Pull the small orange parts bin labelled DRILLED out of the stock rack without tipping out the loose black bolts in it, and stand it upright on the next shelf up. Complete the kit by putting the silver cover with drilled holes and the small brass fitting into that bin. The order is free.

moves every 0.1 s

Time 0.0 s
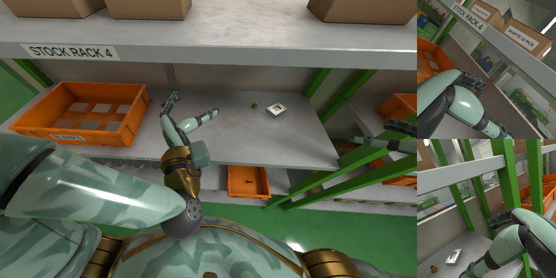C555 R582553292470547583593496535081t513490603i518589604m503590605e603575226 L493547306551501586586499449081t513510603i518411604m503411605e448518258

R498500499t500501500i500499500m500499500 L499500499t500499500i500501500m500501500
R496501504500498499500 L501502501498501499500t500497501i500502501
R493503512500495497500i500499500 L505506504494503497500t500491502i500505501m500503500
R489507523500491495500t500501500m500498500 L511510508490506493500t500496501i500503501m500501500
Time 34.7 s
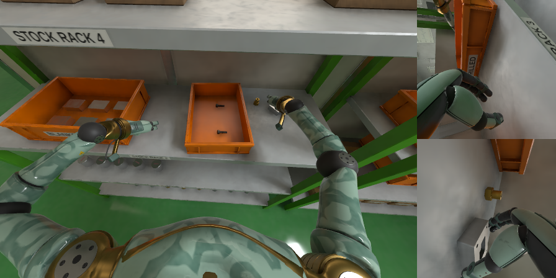C555 R582611373559569542444498583071t513498604i518581605m504582605e575575281 L440604335477578559407500463032t513483604i518439605m503439605e400575256

R504509500t500506500i500495500m500495500
R502504498t500506500i500495500m500495500
Rt500507500i500495500m500495500
Rt500507500i500495500m500495500
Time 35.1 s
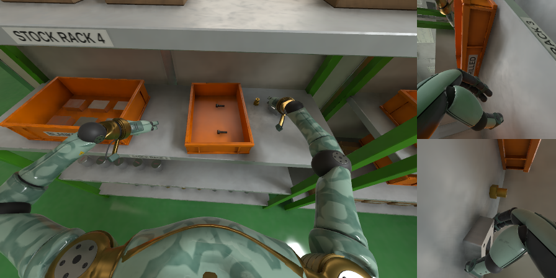C555 R583613374559569542444499583058t513505604i518575605m504576605e573576282 L440604335477578559407500463032t513483604i518439605m503439605e400574256

R500500496t500502500i500495500m500495500
Rt500500501i500495500m500495500
Rt500499500i500499500m500495500
Rt500506500i500498500m500499500
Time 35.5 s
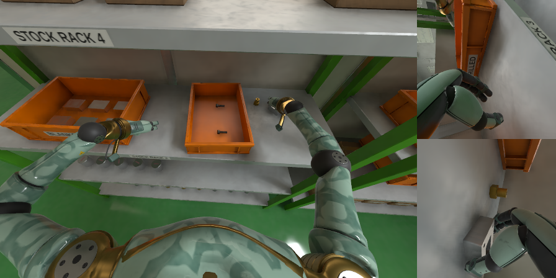C555 R583613374559569542444499583054t513505605i518572605m504571605e573576282 L440605335477578559407500463032t513483604i518439605m503439605e400575256

Rt501521498i500490500m500497500
Rt502533494i500481498m500493499
Rt503536491i499477496m500489498
Ri499476496m500487498
hold
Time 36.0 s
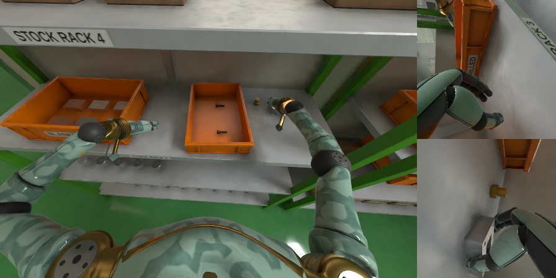C555 R583613374559569542444499583050t513509605i517571605m504572605e573576283 L440604336477578559407500463032t513483604i518439605m503439605e400575257

hold
R499497496
R497491494
R495484493
R493478491
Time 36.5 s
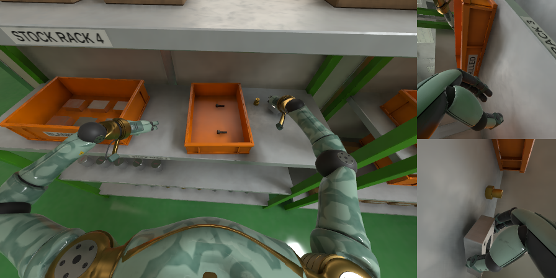C555 R581610373559569541444499583050t514509605i517572605m504572605e575574281 L440605335477578559407500463032t513483604i518439605m503439605e399574256

R493477490
R494481492
R496488494
hold
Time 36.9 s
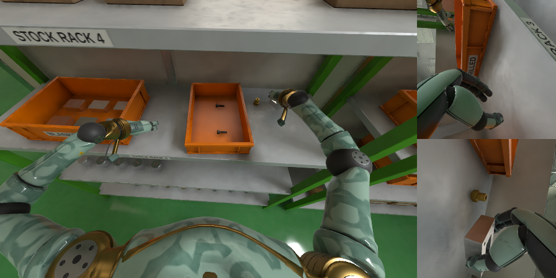C555 R579602371559569542444498583050t514509605i517572605m504572605e577570280 L440604335477577559407500463032t513483604i518439605m503439605e399574256

hold
Rt500534491
hold
hold
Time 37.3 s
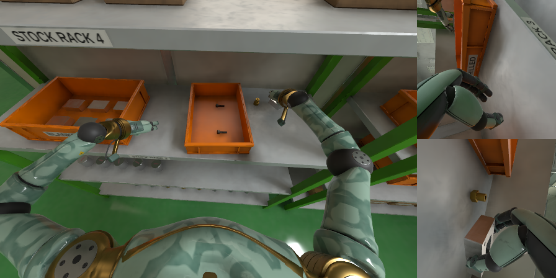C555 R579602371559569542444499583050t513509605i517571605m504572605e577570280 L440604335477578559407500463032t513483604i518439605m503439605e399574256

hold
R499500497
R499500498
hold
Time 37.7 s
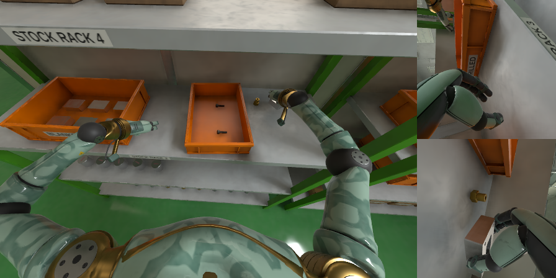C555 R579602371559569542444498583050t513509605i517571605m504572606e577570280 L440604335477578559407500463032t513483604i518439605m503439605e399574256

hold
hold
R497491494e498501501
R493482492
R486473489500498500500
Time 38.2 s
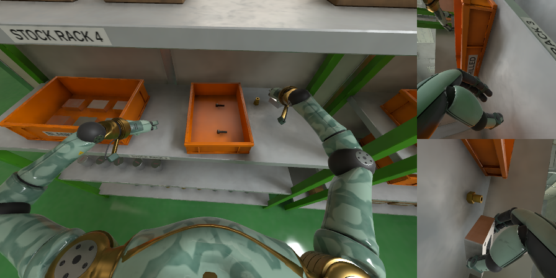C555 R578599370559569542444498583050t513509605i517571605m504572606e578568279 L440604335477578559407500463032t513483604i518439605m503439605e399574256

R480468488500496500500
R473477489500490500500
R466489492500484500500
R464496494500481500500e497504502
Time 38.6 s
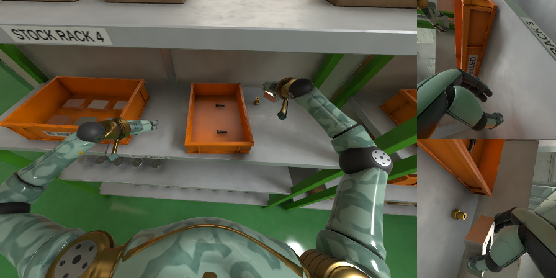C555 R566588367552569550432499573050t512509605i517571605m504572606e579563278 L440604335477577559407500463032t513483604i518439605m503439605e400574256

R464499494500481500500
R464500493500481500500
R462499492500481500500
R461499491500481500500
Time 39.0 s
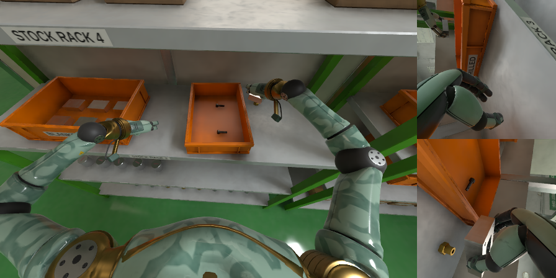C555 R549589366536569562414499551050t512509605i517571605m504572606e578565279 L440604335477578559407500463032t513483604i518439605m503439605e399574256

R461498490500481500500
R460499489500482501500e488507507
R459499488500482501500e486508508
R458499488500481500500e482506510
